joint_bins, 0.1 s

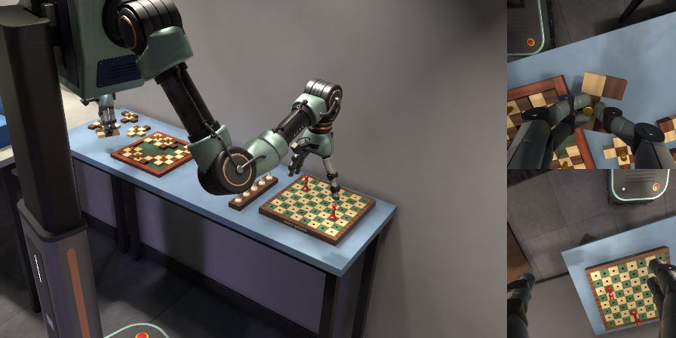R joints 6 31 106 33 -110 -81, 435 -370 235, 0 0 -100, 0 100 0, 126, tips 0 -75 146, 12 74 147, -12 74 147. L joints -29 57 92 57 -62 -92, 286 522 93, 0 -1 -100, 7 100 -1, 2, tips 0 10 146, 12 -9 147, -12 -8 147. Torso joints 906. Base. Camera -430 -1140 919, 57 66 -49, 77 -64 3

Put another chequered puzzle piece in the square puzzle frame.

128 128 128 128 128 128 255 128 128 128 128 128 128 128 128 128 136 111 137 110 111 101 0 128 128 128 128 128 128 128 128 128 128 128 128 128
